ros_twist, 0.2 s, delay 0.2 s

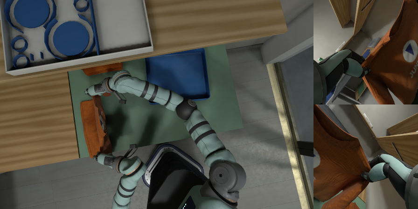R 660 -194 304, 35 22 -91, 63 67 40, 0, tips 12 38 103, 19 42 105, 7 45 106. L 463 0 304, 35 18 -92, -82 -42 -40, 0, tips 12 -39 102, 19 -46 105, 4 -46 104. Base. Camera 336 -231 1244, 6 -9 -99, -82 -58 0

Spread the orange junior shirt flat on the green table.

right_twist: {linear: {x: 0.081, y: 0.069, z: 0.118}, angular: {x: 0.02, y: -0.07, z: -0.30}}
right_gripper: {position: 0.000}
right_thumb: {thumb_x: 0.000, thumb_y: 0.000, thumb_z: 0.000}
right_index: {index_x: 0.000, index_y: 0.000, index_z: 0.000}
right_middle: {middle_x: 0.000, middle_y: 0.000, middle_z: 0.000}
left_twist: {linear: {x: 0.077, y: 0.070, z: 0.120}, angular: {x: 0.04, y: -0.09, z: 0.00}}
left_gripper: {position: 0.000}
left_thumb: {thumb_x: 0.000, thumb_y: 0.000, thumb_z: 0.000}
left_index: {index_x: 0.000, index_y: 0.000, index_z: 0.000}
left_middle: {middle_x: 0.000, middle_y: 0.000, middle_z: 0.000}
cmd_vel: {linear: {x: 0.000, y: 0.000}, angular: {z: 0.00}}
